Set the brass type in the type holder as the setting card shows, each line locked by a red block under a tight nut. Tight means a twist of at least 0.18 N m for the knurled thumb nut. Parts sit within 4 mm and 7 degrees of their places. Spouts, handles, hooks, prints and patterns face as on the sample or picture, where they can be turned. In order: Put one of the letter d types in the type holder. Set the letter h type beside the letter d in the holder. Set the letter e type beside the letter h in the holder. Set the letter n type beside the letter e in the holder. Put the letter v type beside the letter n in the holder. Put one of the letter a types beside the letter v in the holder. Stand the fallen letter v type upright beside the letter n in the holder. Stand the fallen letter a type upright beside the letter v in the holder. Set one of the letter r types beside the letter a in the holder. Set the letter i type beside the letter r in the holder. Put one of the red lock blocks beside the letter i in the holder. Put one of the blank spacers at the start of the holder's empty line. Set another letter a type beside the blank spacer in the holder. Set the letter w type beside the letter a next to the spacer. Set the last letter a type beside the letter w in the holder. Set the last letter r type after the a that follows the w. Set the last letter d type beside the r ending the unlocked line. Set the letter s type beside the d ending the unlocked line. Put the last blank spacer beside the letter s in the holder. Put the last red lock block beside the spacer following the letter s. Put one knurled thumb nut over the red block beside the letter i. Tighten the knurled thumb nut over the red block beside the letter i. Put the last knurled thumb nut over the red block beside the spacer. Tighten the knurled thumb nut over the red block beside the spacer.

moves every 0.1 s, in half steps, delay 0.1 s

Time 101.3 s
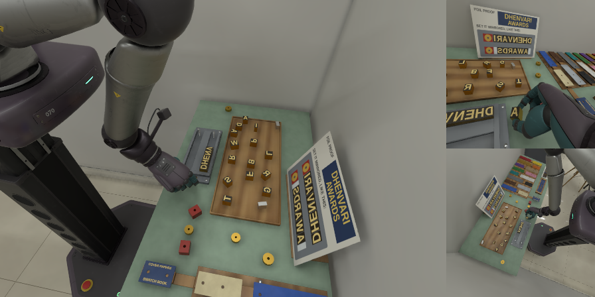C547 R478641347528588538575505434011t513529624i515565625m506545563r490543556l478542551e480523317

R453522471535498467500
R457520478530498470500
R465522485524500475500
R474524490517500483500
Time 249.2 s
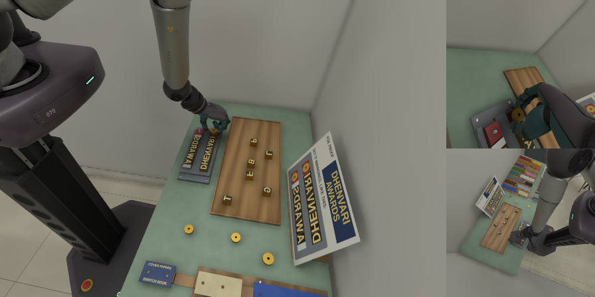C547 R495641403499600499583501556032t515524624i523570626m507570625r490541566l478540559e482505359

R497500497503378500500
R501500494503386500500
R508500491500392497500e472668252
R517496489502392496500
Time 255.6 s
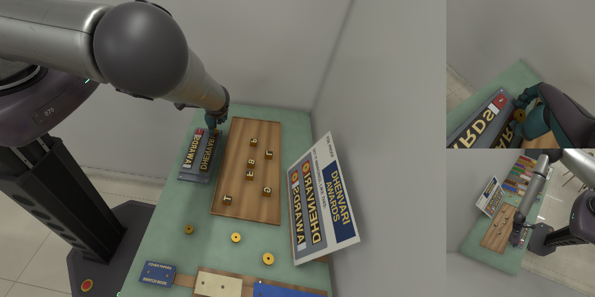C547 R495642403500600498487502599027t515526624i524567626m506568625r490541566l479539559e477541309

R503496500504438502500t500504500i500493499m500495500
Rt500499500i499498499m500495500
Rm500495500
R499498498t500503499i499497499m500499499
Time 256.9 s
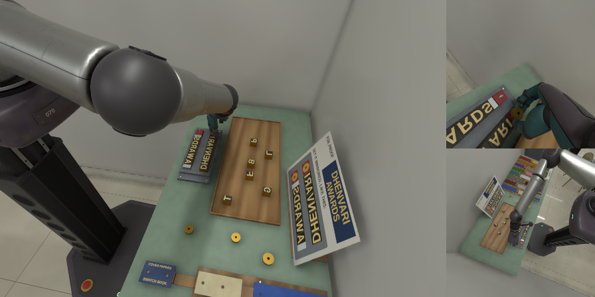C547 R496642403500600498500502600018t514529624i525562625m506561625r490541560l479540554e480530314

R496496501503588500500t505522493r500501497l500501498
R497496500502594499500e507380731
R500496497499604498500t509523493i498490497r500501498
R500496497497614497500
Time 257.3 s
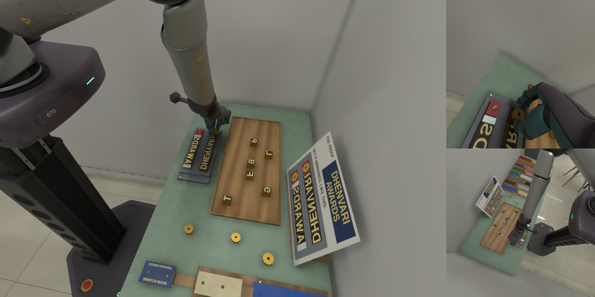C547 R495642403498600501549500587017t511528624i524560625m506561625r490541557l479541552e483507348

R500496497497622497500t509524492i498490496r500501499l500501499
R499498498496628495500e464488663
R499498498496632498500
R497496500496632498500
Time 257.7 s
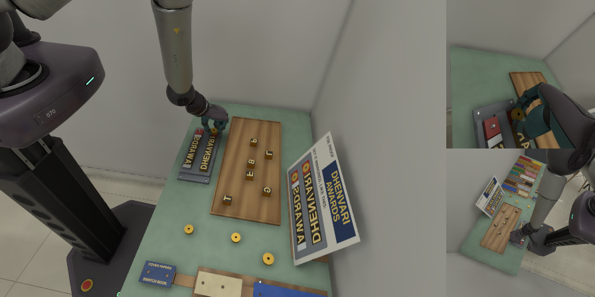C547 R496641403499600501593500537018t513528624i523561625m506561625r490542556l478542551e478504374

R498496501497632500500e461506598
R497496503499634498500
R497496503499634498500
R497496503499634498500t506524492i498488496m499493497r499501500
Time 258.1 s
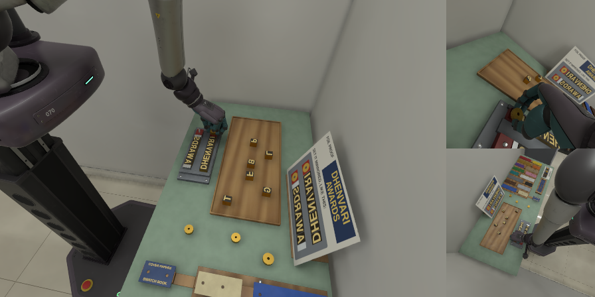C547 R496641402500600500593500464018t514528624i523561625m506560624r490542556l478542551e473506387

R497496503498632501500
R500496503500634503500
R500498503501634502500
R500498503501626502500
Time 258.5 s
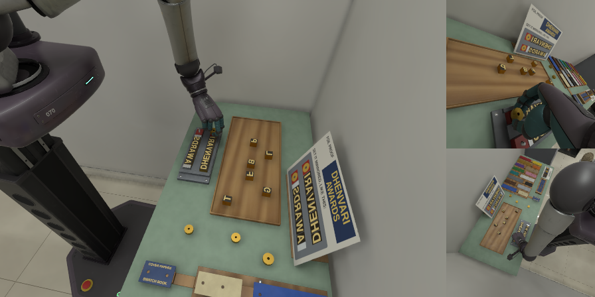C547 R495641403500600500544500410018t514528624i523561625m505560625r490543556l478542551e476513386

R500496503500610500500
R500496503500584500500t504513497i499493498m500496499
R501496502500556500500t500501500i500499500m500499500
Rt500498500i500502500m500502500
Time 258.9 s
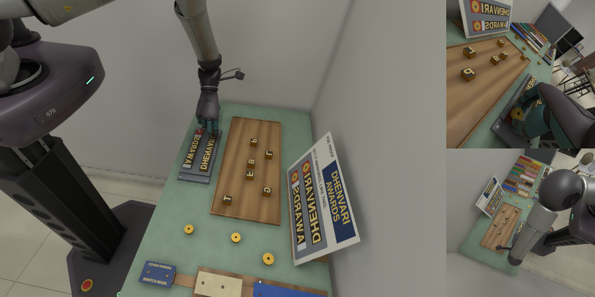C547 R495641403500600499487499401018t514528624i524562626m505561625r490543556l478542551e479519382

R500498500501510502500t500496500i500504500m500503500
R498498501501488502500t502494499i500507499m500507499r500499502l500499501
R498500501501460502500t502495500m501507500r500498503l500499504
R497498500502426499500t501499500i500504500r500498507l501498506
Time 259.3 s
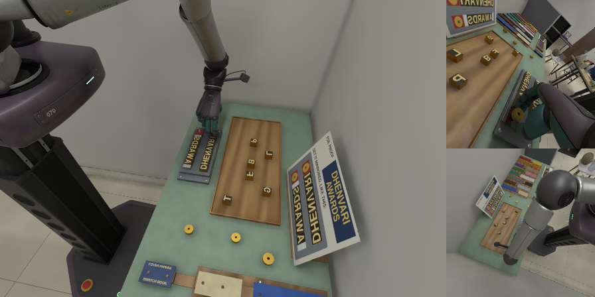C547 R496641403499600499483499402028t514523624i524567625m505566625r490543557l478541551e480519382

R497498500502396499500m501502500r500500504
R497498500500376500500r500500503l500500502
R497498500500366500500r500500502l500500502
R497498500500362500500
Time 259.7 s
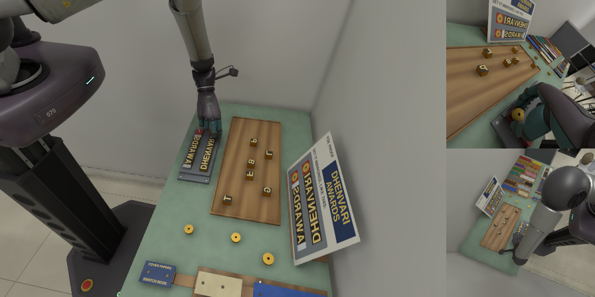C547 R496641403500600500539500408032t515523624i524570626m506570625r490542562l478540556e476512386

R497498500500362500500r500500502
R494498499500362500500r500500502l501500502
R494498499500366500500
R493498498500370500500r500499501e520484445
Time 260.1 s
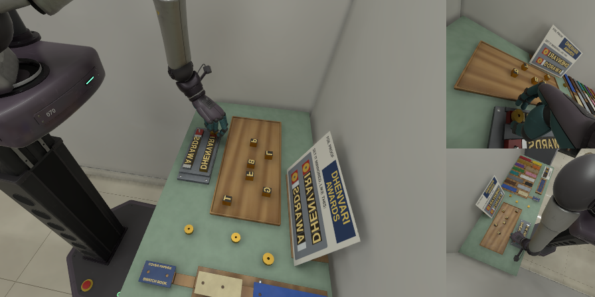C547 R496641403500600499592500462032t515523624i524570626m506570625r490541565l478539559e473505387

R493500498501370502500r500499501e540498400
R494498499503370500500
R497498500503370500500e543506357
R498498501504374499500t500504500i500495500m500496500
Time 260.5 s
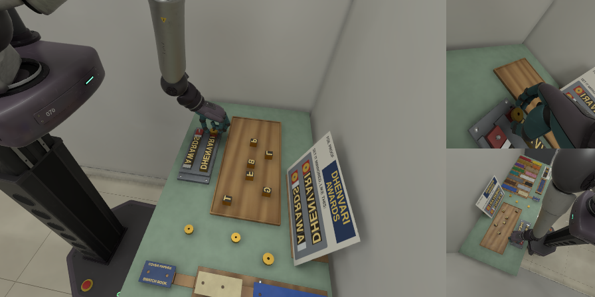C547 R495641403499600499594501534032t515523624i524570626m506570625r490540566l479539559e479504370

R499498498504386499500t500505500
R502498496502402499500i500494500m500496500
R503496495502434499500t500504500i500494500m500495500
R505498496502464499500t500504500i500494500m500501500
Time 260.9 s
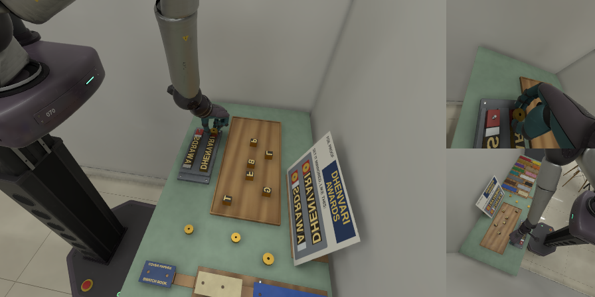C547 R495641403499600499555501583023t515528624i524564626m506566625r490540566l479539560e483507349

Rt500504500i500494500m500501500
R503498497t500504499i500497499m500498499
Rt500512496i499494497m500493498r500500498l500500498
Rt501521493i498490496m499489496r500500497
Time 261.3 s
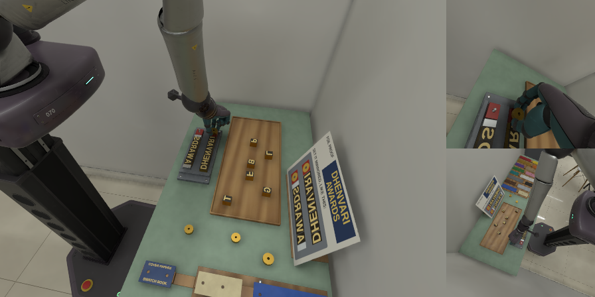C547 R495641403499600500547501588020t516529625i524562626m506565625r490540566l479539559e483508344

R500498500502512499500t501522492i498489496m499490496l501500497
R500498500502538499500t501522492i498488496m499489496r500500497
R501498502500570500500r500500497l501501498
R503496500499598498500l500500498
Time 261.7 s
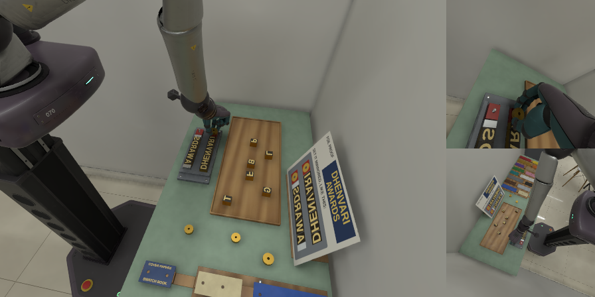C547 R495642403499600500556500583017t516530624i524561625m506564625r490540562l479540556e483506352

R502496499499616498500r500500497l500500498
R502496496497626497500
R502496496497630497500t502523492i498491497m500491497r500501497l500501498
R502496496497632497500
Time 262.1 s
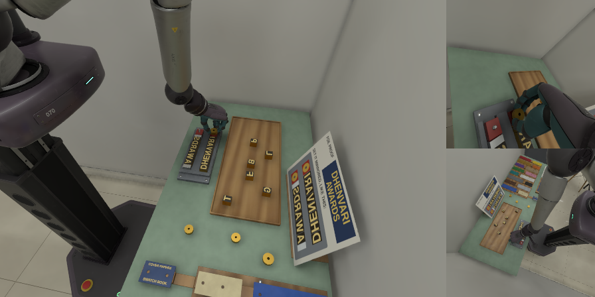C547 R495641403499600501594501534017t515529624i524559625m506563625r490540559l479540554e478504375

R502496496499632498500e467510589
R502496496499636498500r500501498l500501498e481518556
R499498496497640500500
R497498497498642501500
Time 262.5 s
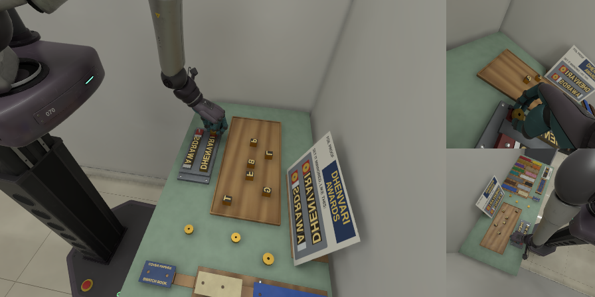C547 R496641403500600501592500462017t515529624i524559625m506563625r490541557l478541552e474506387

R496498498498642501500t502523492r500501499
R496498498500630503500
R496498498500612503500t502520493i498493497m500492496
R494498499500580503500t501508498i499497499m500496499
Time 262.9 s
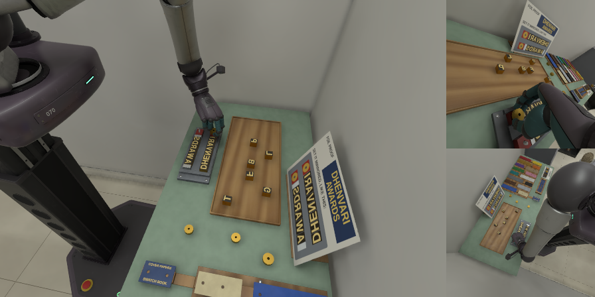C547 R496641403500600500540500408017t514529624i524559625m506563625r490542556l478542551e477513385

R494498499500548500500t500499500i500501500m500500499r500499500
R494496499500520500500t500497500i500502500m500502500
R496498498500502500500t500495500i500504500m500504500
R496498498500476500500t500494500i500509500m500506500r500499502l500499503
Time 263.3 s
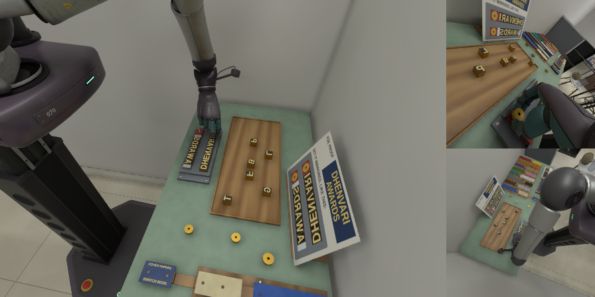C547 R496641403500600500513500401022t515527624i525562625m506566625r490541556l478542551e478516384

R499498498500450500500t500496500i499509500r500499506
R499498498500418500500t500499500i499506500m500502500r500499505l501498506
R500498500500392500500i499501500
R497498500500376500500i500499500r500501504l500500503
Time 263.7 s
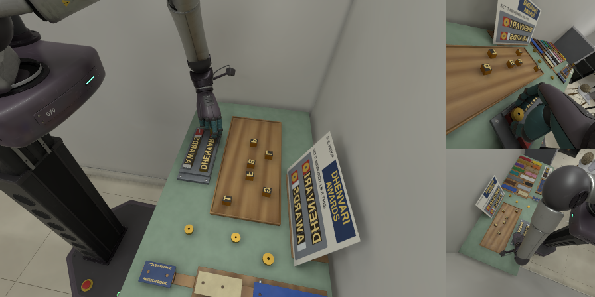C547 R496641403500600499542500409033t514523624i524571625m506570625r490540561l478540556e476512386

R497498500500370500500l500500502
R494498499500370500500l500500502
R494498499501372502500r500500502
R494498499501372502500e513482456
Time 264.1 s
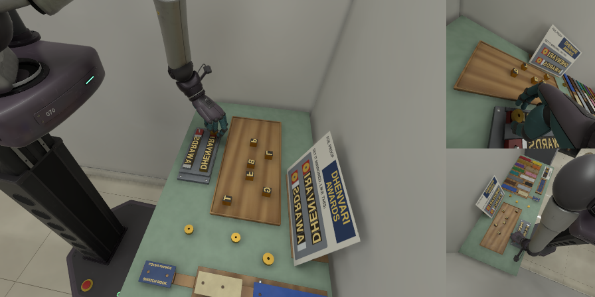C547 R496641403500600499592499460032t514523624i524570625m506570625r490541565l478539559e473505387

R495498497501374502500
R496498498503374500500r500499501
R496498498503374500500
R496498498502382499500t501504500i500495500m500495500
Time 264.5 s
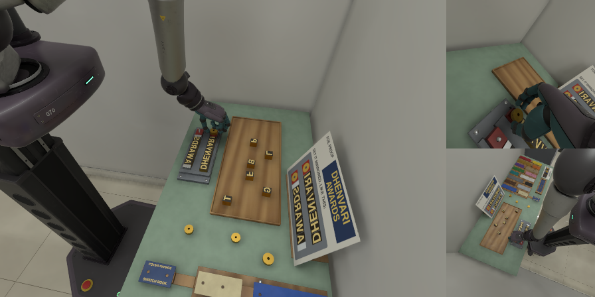C547 R496641403499600499595501530032t514523624i524570625m506570625r490540566l478539559e478503374

R497498497502396499500
R500498497502422499500t500504500i500495500m500495500
R503498497502454499500t500504500i500495500m500495500
Ri500495500m501500500
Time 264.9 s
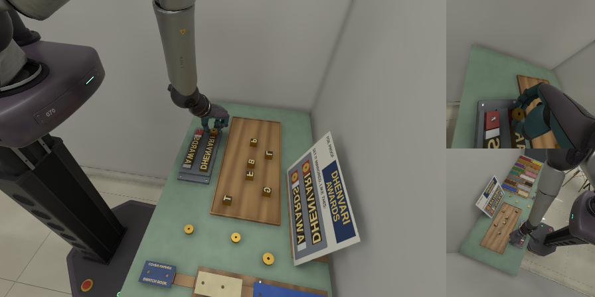C547 R495641403500600499565501576023t515527624i524565625m506566626r490540566l478539559e482504357

Rt500499500i500499500m500499500
Rt500508498i499497499m500496498r500500499
Rt501515496i499494498m499492497r500500497l501500497
R499498498503504500500t501510497i499496498m500495498
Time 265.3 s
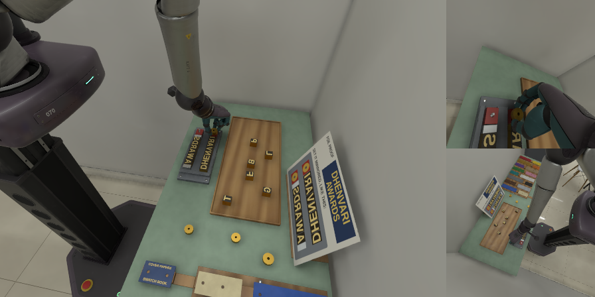C547 R495641403500600499561501579020t515528624i524563626m506564625r490540566l478539559e482505356

R499498498503526500500t501511497i499495498m500495498r500500497
R499498498502552499500t501514496i499494498m500494498r500500497l501500498
R500498500500584500500t501515496m500493497l500500498
R500498500499606498500t501516495i499493498r500500497l500500498
